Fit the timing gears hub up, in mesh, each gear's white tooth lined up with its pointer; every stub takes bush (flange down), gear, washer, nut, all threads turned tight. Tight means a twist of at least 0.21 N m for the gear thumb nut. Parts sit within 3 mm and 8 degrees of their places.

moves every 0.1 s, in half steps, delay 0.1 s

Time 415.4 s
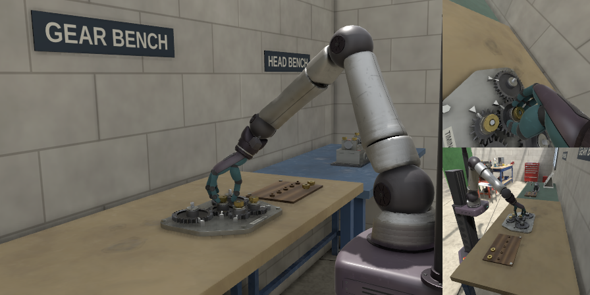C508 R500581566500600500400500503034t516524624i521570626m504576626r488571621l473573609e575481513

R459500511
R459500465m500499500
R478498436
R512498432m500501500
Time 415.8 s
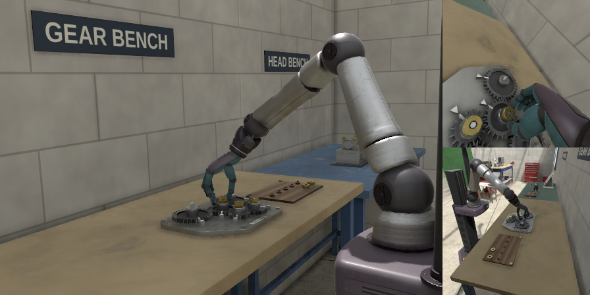C508 R495581571500600500400500503033t513522624i521570626m504569625r488570621l473573609e571484516

R536498445t506506500
R545500491t504507500
R540500533t501502500
R518500562
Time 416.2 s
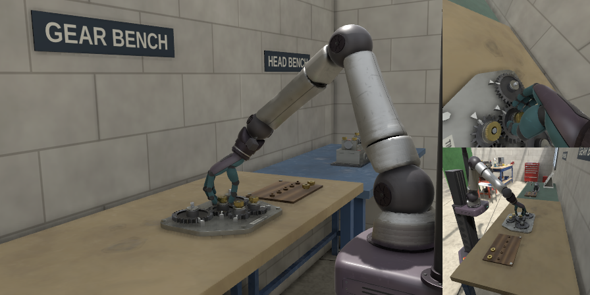C508 R498581562500600500400500503031t515524624i521570626m504570625r488571621l473573609e575480511

R499500573
R476500547t500499500m500493499
R459500513m500497499
R461500464
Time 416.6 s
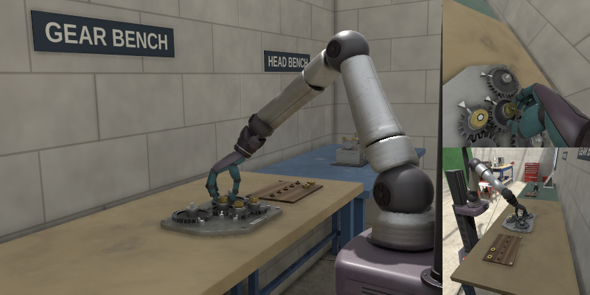C508 R499581572500600500400500503032t515524624i521571626m504570625r488570621l473573609e573483516

R478498436m500501500
R512498432e511474456
R533498444t505506500
R545498491t503506499
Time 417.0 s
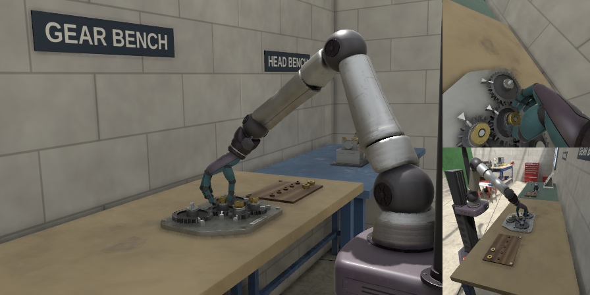C508 R495581565500600500400500503036t513519625i521570626m504570625r488570621l473573609e572482513

R540498533t501502500
R518500564
R503502576t499499500
R499502557m500493499
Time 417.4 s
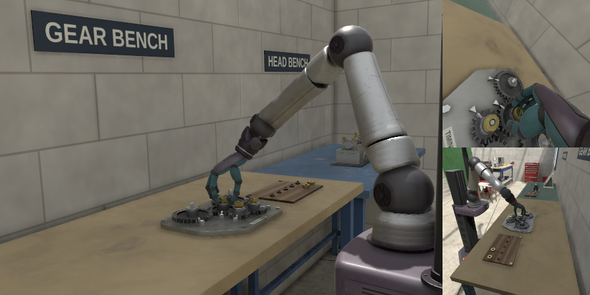C508 R500581566500600500400500503033t516524624i521570626m504576627r488571621l473573609e574481512

R500500534
Ri499496499m500499500
Ri500499500
Rm500501500
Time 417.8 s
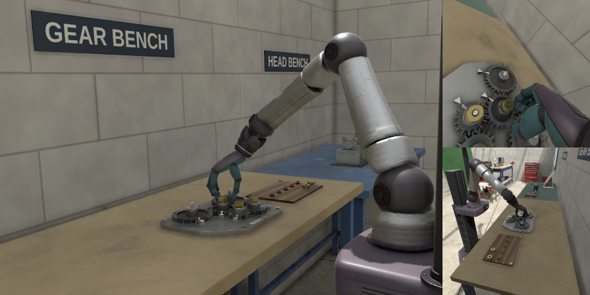C508 R500581574500600500400500503031t515524624i521569625m504569625r488570621l473573609e573484517

hold
hold
R478500489
R461500477
R460500452
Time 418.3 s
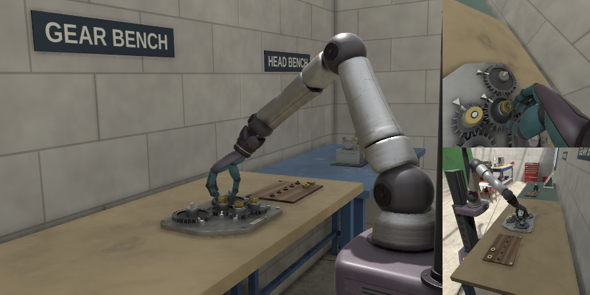C508 R498581573500600500400500503031t515524624i521570626m504570626r488570621l473573609e572484517

R480498434
R512498432t502502500
R535498443t507507500
R545498491t505507500
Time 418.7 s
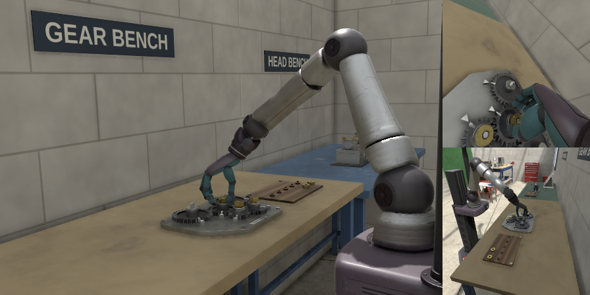C508 R495581564500600500400500503034t513521625i521570626m504570626r488570621l473573609e572482513

R540498533t501502500
R520500564
R501502572t499499500
R476502547m500493498
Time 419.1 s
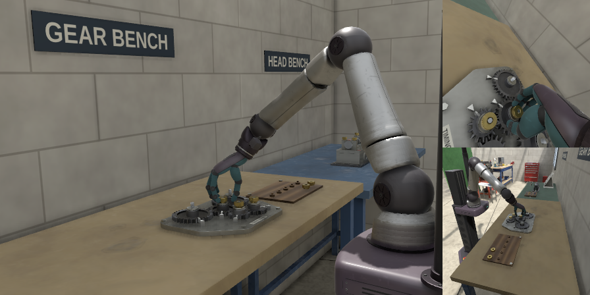C508 R500581568500600500400500502034t516524624i522572626m504574626r488571621l473573609e574481513

R459500513m500497499
R459498465
R478498436
R512498432
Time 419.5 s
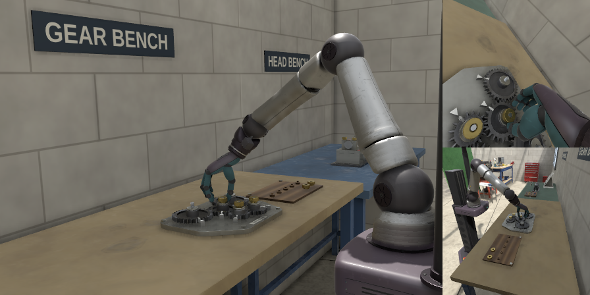C508 R495582570500600500400500503034t511520625i521570626m504569625r488570621l473573609e571484516

R535498443t507506500
R545498491t505507499m500501500
R540498533t501502500
R518500564
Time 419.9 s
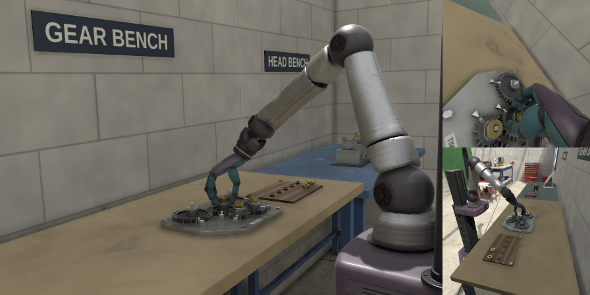C508 R499581563500600500400500503030t516524624i521570626m504570625r488573622l473573609e574480511

R499500573
R476500549m499493499
R459500513
R461500464m500499500
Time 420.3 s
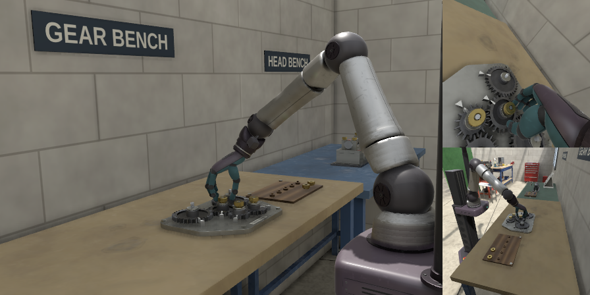C508 R498582573500600500400500503031t515524625i521570626m504570625r488570621l473573609e573483516

R477498440
R505498461m500501500
R521498491t508505500
R524498513t507508499
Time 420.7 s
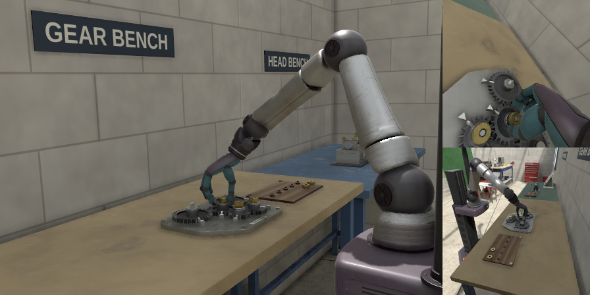C508 R495582567500600500400500503036t512519625i521570626m504570625r488570621l473573609e572482514

Rt504506499
Rt501503499
Rt499500500
R502498500t498498500
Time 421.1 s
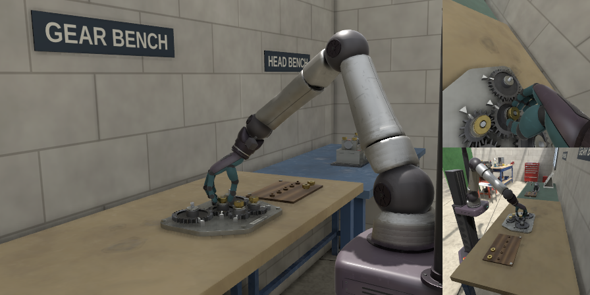C508 R497582568500600500400500503029t517526624i521570626m504570625r488570621l473573609e573482514

hold
Rt499503500i500494500m500495500r500496500l500495500
R502498500
Ri500494500m500495500r500496500l500495500
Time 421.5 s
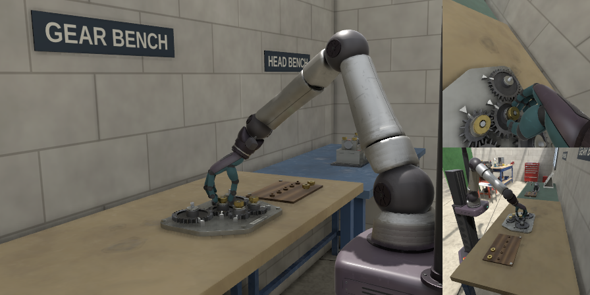C508 R497582569500600500400500503026t515526624i521567626m504567625r488568621l473570609e573482514

Rt500499500i500499499m500495500r500496500l500495500
Rm500495500r500496500
Ri500497499m501500500r500495500l500495500
Rt501513497i499490498m500497498r500494500l500495500
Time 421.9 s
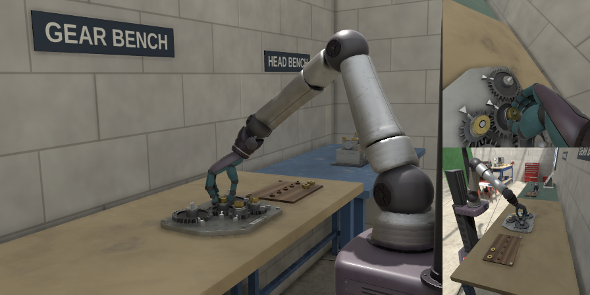C508 R497581569500600500400500503024t515526624i521566625m504563626r488563621l473564609e573482514

Rt502525492i499484496m500494497
Rt503531488i499481493m500491496
R502498500t503529489i499481493
Rt504529489i499479493m501491497r500499500l500499500
Rt504530488i499478492
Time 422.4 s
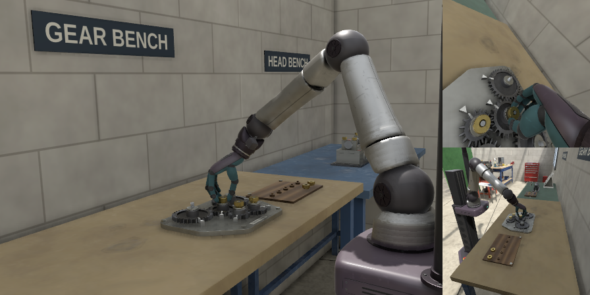C508 R497581569500600500400500503019t515530624i521565626m504562625r488558621l472559609e573482515

hold
Rt504531487
R502498498500504500500
R502498498500514500500
R502498498500526500500
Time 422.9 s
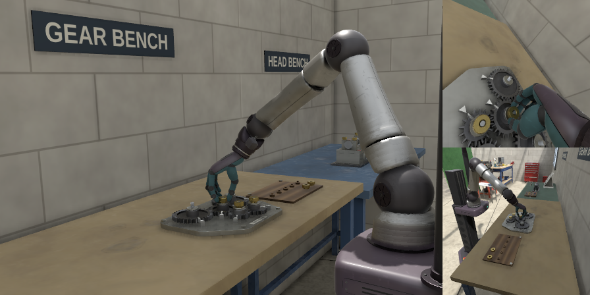C508 R498581569500600500400500505019t515530624i522565626m504562625r488557621l472559609e573482514

R502498498500536500500
R502498500502544500500
R502498500502548500500
R502498500500548500500
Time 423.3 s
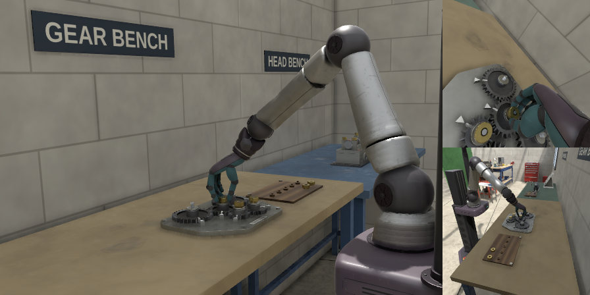C508 R498581569500600500403500525018t512530623i523564626m504562625r488557621l472559609e573480510

R502498500500548500500t509531487i497478492m500490496
R502498500500540500500
R502498500502526500500
Rt511531487i498478491
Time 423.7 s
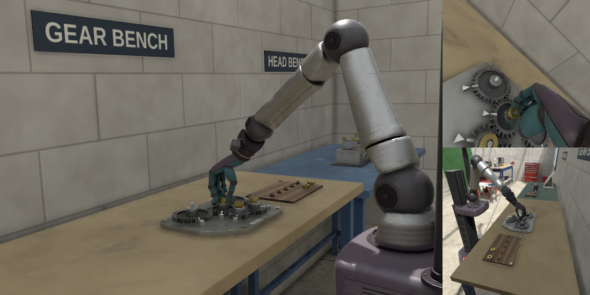C508 R497581568500600500412500548018t510530623i522564626m503562625r488557621l472559609e569478504

hold
Rt513532487
hold
R502498500500504500500
R502498500500516500500
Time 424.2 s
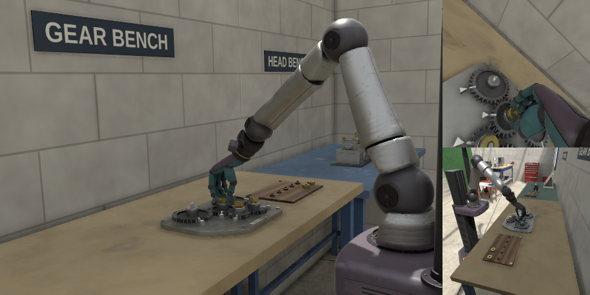C508 R498581569500600500414500551017t511530623i524563626m503561625r488557621l472559609e569478502

R502500498500532500500t513532486i496478491m501492496
R500500498500542498500
R500498498500544500500
R500498500500534500500t514532486
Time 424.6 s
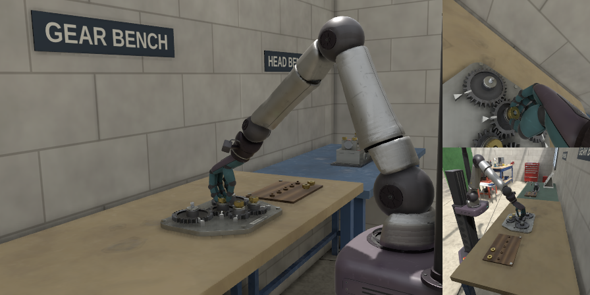C508 R497582568500600500424500564018t513530624i524563626m503563625r488557621l472559609e565477498

hold
hold
hold
hold
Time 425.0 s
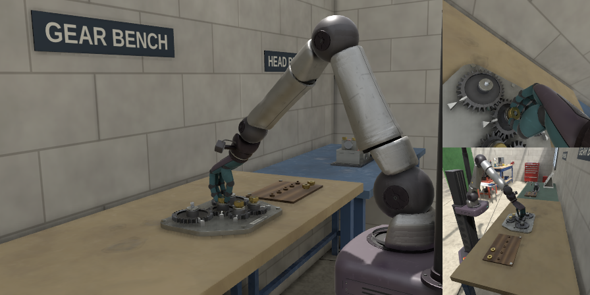C508 R497581568500600500431500573018t514530624i524562626m503563625r488557621l472559609e561477493

R504498502500510500500
R504498502500520500500
R504498502500528500500
R502498502500530500500t512532486i496478491m501489496
R504498502500522500500
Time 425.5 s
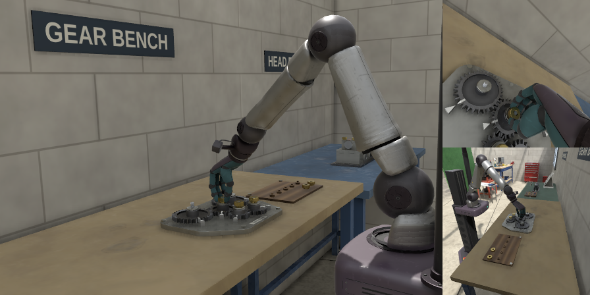C508 R497581568500600500437500578018t514530624i524562626m503564625r488557621l472559609e558477490

hold
hold
Rt499524489m501486494
R512498501500502498500t491509496i499485494m501491496
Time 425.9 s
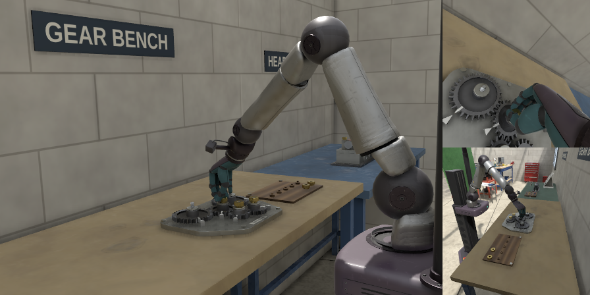C508 R496581568499600500444499583000t528550617i521559625m503562625r488557621l472559609e554478486

hold
Rt491508497i499482493m501489496r500496500l500496500
Ri499481493
R512498499t492505498i500483493m501489496r500498500l500498500
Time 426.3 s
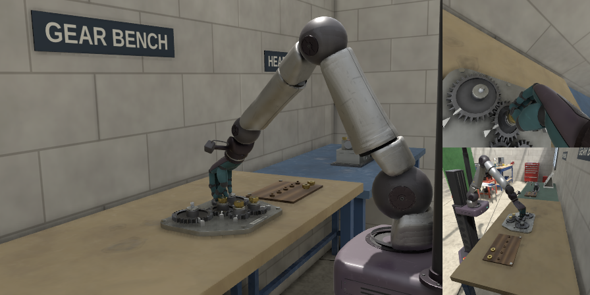C508 R496581568500600500445499584000t528554615i520559625m504561625r488556621l472558609e553479486

R510496497t492494504i501491497m501494498r500503500l500504501
R507492495t490482507i501501499m501500499r500508500l499508501
R505484493t490477508i500504500m500502499r500509500l500508500
R507478493t487474508i500504500r500506500
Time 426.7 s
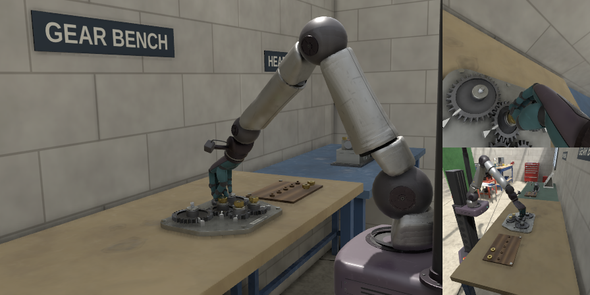C508 R496581569500600501445499584000t528552617i521559625m504561626r488557621l472560610e553479485

R507474495t485474507
R506478497t486479504
Rt496495501l500501500
Rt502505499
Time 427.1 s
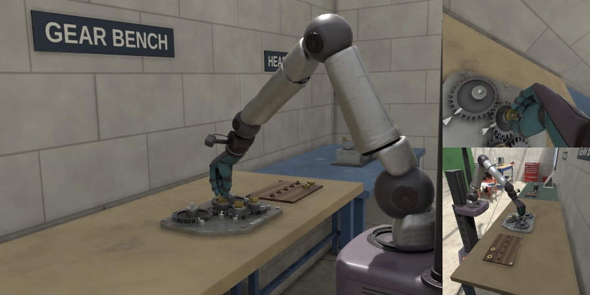C508 R497577568500600500446500584023t512524625i521563625m504563625r488563621l472565609e554478483

Rt504508499
hold
hold
R506498501t501492500i500509500m500509500r500509500l500509500
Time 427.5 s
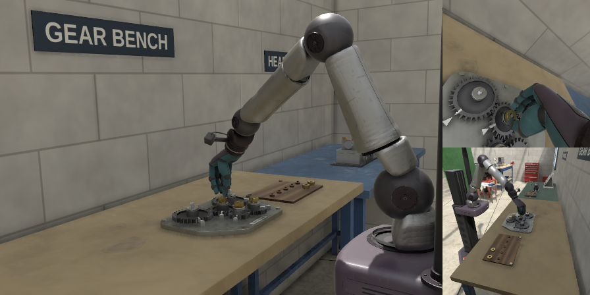C508 R496576568500600500445500584018t514530624i521563625m504563625r488563621l472565609e555477483

R508498503
R509500505
R506502503
hold
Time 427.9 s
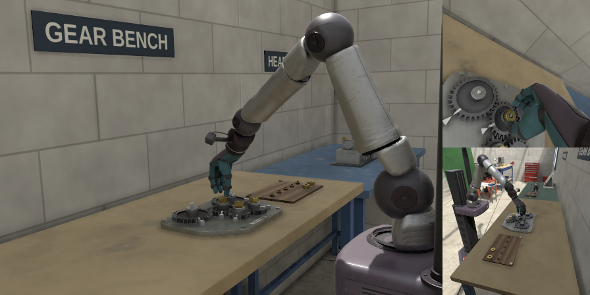C508 R497576568500600500445500584034t515523624i521571625m504571625r488572621l472574609e555477483

R502504500
R502512500
R502522500
R502524500
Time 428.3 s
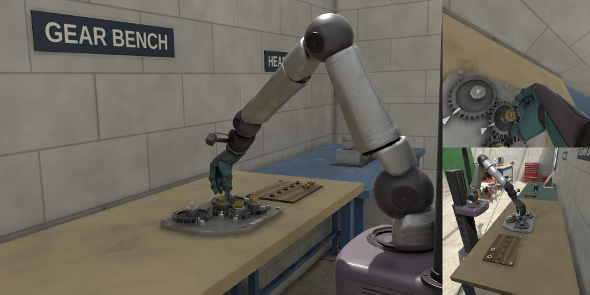C508 R497577568500600500445500584035t515522624i521572625m504571625r488572621l472574609e555477484

R502522500
R502514500
hold
hold
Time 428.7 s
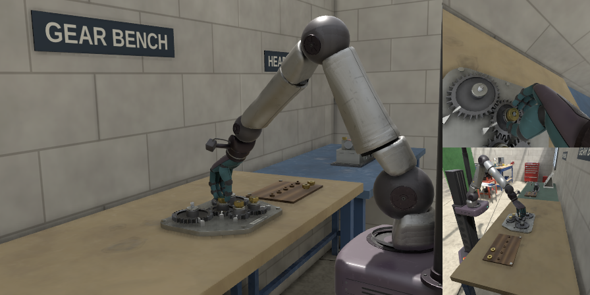C508 R497581568500600500445500584035t515522624i521572625m504571625r488572621l472574609e553478486

hold
Rt500506500i500496500m500496500r500495500l500495500
R504498500
Rt500505500i500496500m500496500r500495500l501495500
Rt500504500i500496500m500496500r500495500l501495500
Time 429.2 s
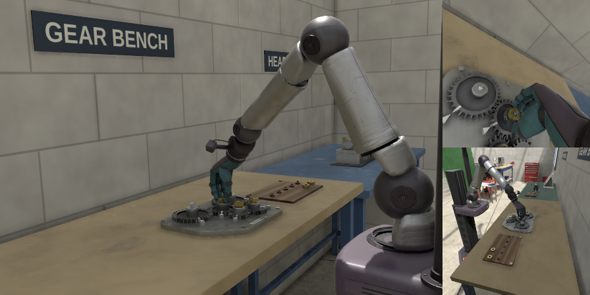C508 R497581568500600500445500584028t515526624i521569625m504568625r488568621l472570609e553478486

Rt500499500i500496500m500496500r500495500l500495500
Ri501500500m500496500r500495500l500495500
Rt500501500i500499500m500501500
Rt501515496i500493498m500498499
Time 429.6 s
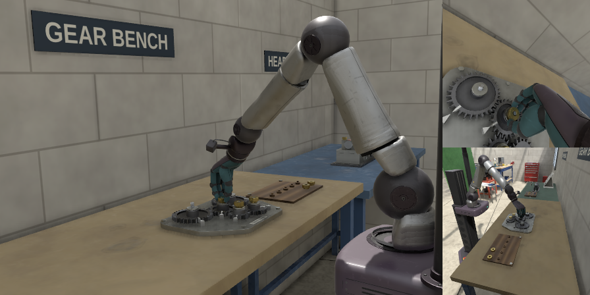C508 R497581568500600500445500584025t515526625i521566626m504565625r488562621l472564609e553478486

Rt502525492i499487496m501495498
Rt502520494i499489497
Rt502522493i499487496
Rt502523492m500494498
hold
Rt503526490i499485495m500493497
R502498502500502502500t504529488i499483494m500492497
R502498502500510502500t505532486i499481493
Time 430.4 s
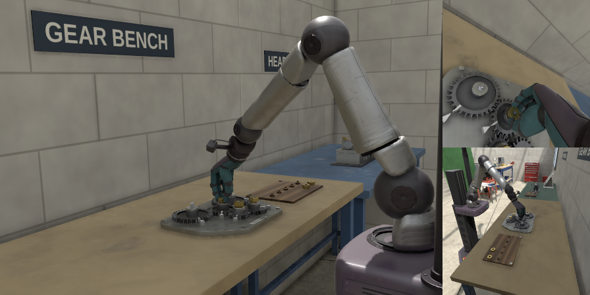C508 R497581568500600500445500584020t514530624i521566625m504564625r488561621l473563609e554478486

R502498502500520500500m501492497
R502500502500532500500e444520450
R502498502500540500500
R502498502500546500500
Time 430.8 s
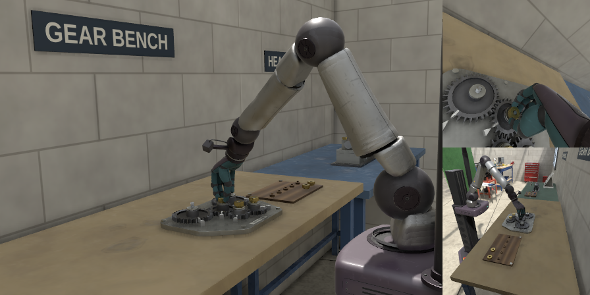C508 R497581568500600500455500589019t514530624i521565625m504564625r488561621l473563609e550480482

R502498502500548500500
R504498502500550500500
R504498503502548500500t509531487m500489496
R506498503502536500500
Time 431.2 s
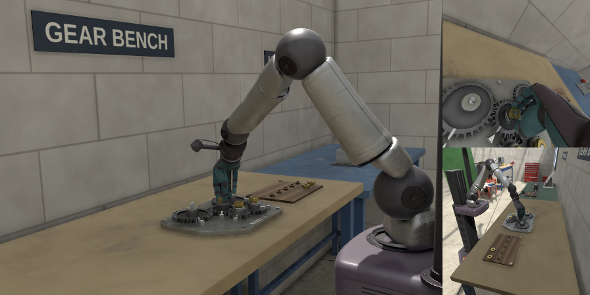C508 R497581568499600500480500598019t510531623i521564625m504566625r488561621l473563609e538486472

hold
Rt513531487i499483494
hold
hold
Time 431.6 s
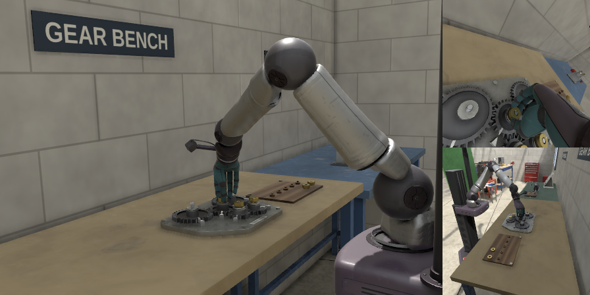C508 R497581568499600500491500600018t510531623i523563625m503566625r488561621l473563609e532490467

Rt514531486
R506498503500506500500
R508498503500514500500
R508498503500520500500t514531486
R508498503500524500500
R508498503500522500500t515531486m501488495
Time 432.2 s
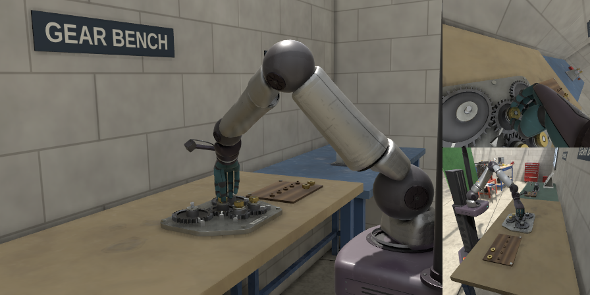C508 R497581568499600500496500600018t511532623i523563625m503566625r488561621l473563609e531492466

hold
hold
Rt516531486
hold
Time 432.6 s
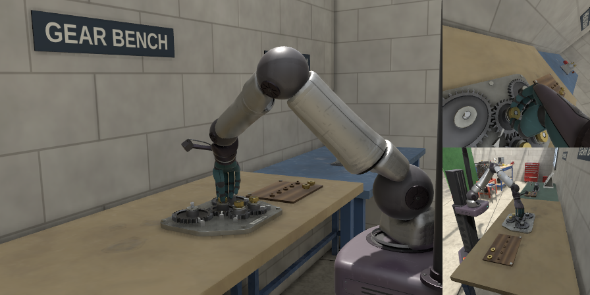C508 R497581568499600501504499600018t511531623i523563625m504566625r488561621l473563609e528495464

hold
R508496503t509517495i498491498m500494498
R508490503t499500500i500499500m500500501
R508478503t500498500i500502500m500502500r500502500l500502500
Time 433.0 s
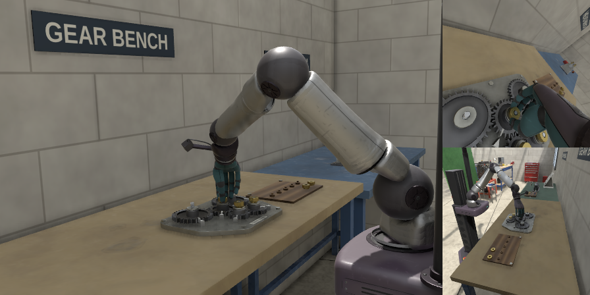C508 R497581568499600501504499600020t512531624i523564625m504566625r488561621l473563609e528495464

R511464507t500497500i500504500m500504500r500505500l500505500
R524456519t501489500i499510500m500510500r500511500l499514500
R543462539t502487500i499511500m500509500r500512500l500513500
R568478562t503490501i498507500r500511500l500511500
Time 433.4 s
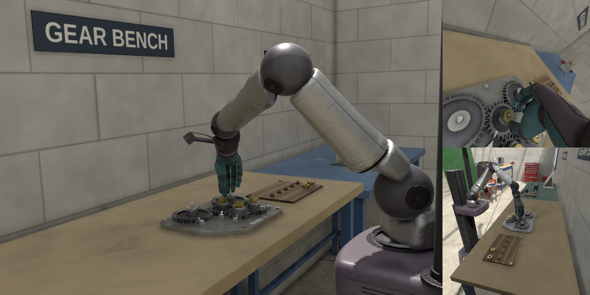C508 R499576570499600501506499600035t512523624i523572626m504574626r488569621l472573609e530493464

R584492580
R596502591t501499500i499501500l500502500
R600506597500498500500
R602508596t501501500
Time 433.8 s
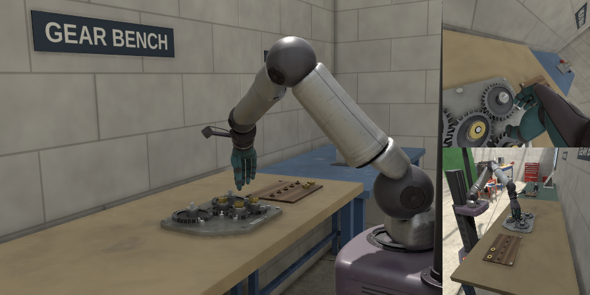C508 R512574583500600500506500600046t514516624i521577625m504577626r488577621l472580609e534489474

R602508596
R602508596
R602508594e535502592
R600508595
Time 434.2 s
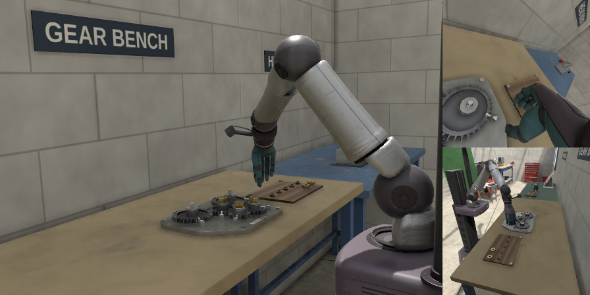C508 R529576599500600500505500600046t515517625i521577625m504577626r488577621l472580609e540487490

R600510595
R600510595
R600510597
R600510595500498500500
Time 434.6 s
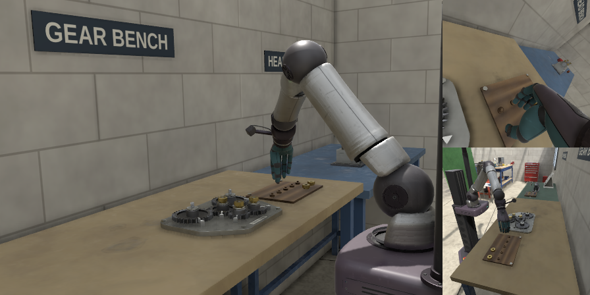C508 R545578615500600500505500600046t515517625i521577625m504577626r488577621l472580609e547488505

R600508595
R600510591
R593512587
R579520573
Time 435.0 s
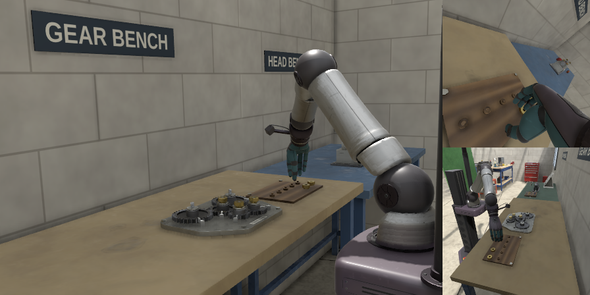C508 R562580631500600499504501600046t515517625i521577625m504577626r488577621l472580609e556493521

R564526559
R541528537
R522524519
R509516507
